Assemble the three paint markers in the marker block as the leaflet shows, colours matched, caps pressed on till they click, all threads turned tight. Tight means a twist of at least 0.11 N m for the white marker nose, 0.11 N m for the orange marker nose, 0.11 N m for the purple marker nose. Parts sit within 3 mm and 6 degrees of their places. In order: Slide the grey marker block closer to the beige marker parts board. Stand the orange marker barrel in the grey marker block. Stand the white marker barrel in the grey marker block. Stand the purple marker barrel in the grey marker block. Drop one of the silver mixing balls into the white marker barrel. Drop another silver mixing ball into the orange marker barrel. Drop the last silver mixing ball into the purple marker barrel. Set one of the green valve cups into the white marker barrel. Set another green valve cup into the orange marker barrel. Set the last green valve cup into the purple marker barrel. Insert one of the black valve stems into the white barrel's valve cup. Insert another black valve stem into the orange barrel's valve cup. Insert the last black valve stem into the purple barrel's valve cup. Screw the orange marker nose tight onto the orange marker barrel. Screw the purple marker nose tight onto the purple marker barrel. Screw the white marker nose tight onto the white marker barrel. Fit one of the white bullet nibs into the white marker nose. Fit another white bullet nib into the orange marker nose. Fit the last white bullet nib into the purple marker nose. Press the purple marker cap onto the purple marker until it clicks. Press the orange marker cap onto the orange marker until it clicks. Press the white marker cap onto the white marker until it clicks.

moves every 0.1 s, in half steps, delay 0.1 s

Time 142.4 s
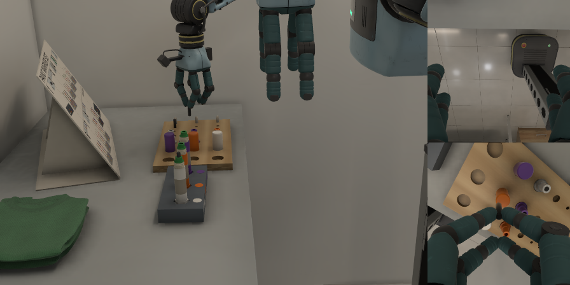C522 R482604579500600501441499581003t519491630i519510630m481505629r481493629e540530628 L519547420500600500501500600111t519566631i519434631m481434631r481566631e575527382

R501466367
R499470365e425490433
R499470365e424488423
R499474365
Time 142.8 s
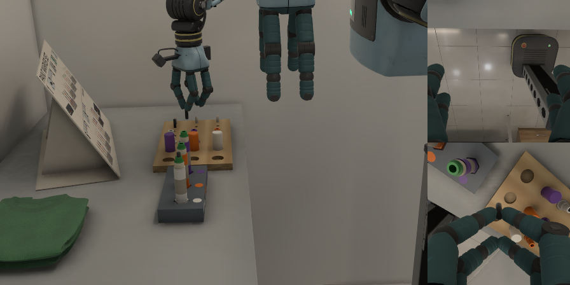C522 R482599558500600501441500581003t519491630i519510630m481505629r481493629e529529619 L519547420500600500501500600111t519566631i519434631m481434631r481566631e576527382

R501478367
R501484373
R501490385
R501500407
